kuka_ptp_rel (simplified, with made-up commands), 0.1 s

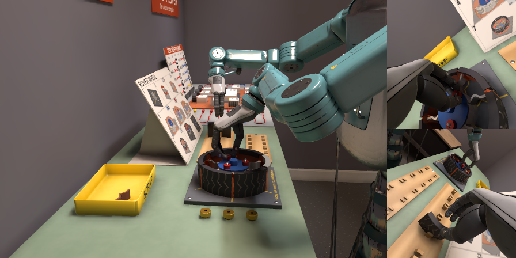R joints 51 46 -33 64 92 -92 -86, 494 -358 93, 0 0 -100, 1 100 0, 24, tips 15 27 125, 24 66 125, 7 66 125. L joints 60 15 -83 105 19 -100 95, 449 26 70, 0 0 -100, -97 -25 0, 8, tips 15 -34 124, 24 -57 126, 7 -57 126. Torso joints 340. Base. Camera 421 888 387, 13 -95 -27, -99 -13 -2

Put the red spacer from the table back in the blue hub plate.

R: GRIP(23.6)
L: PTP_REL {A1 -0.09, A2 -0.02, A3 -0.05, A4 -0.13, A5 -0.10, A6 0.13, A7 0.01}
L: GRIP(0.0)
